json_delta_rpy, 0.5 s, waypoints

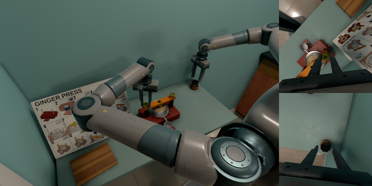R 614 -360 94, 0 0 -100, 99 -15 0, 63. L 571 130 164, 0 0 -100, 70 72 0, 32. Base. Camera 52 491 841, 62 -39 -68, -56 -83 -4

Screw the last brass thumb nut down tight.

{"right": {"position": {"x": -0.2, "y": 0.0, "z": 0.1}}, "left": {"position": {"x": -0.6, "y": 0.3, "z": 0.3}, "rotation": {"roll": 0.1, "pitch": 0.0, "yaw": 21.7}, "grip": 0.37}, "base": {"forward": 0.0, "left": -0.1, "turn_left": 0.0}}
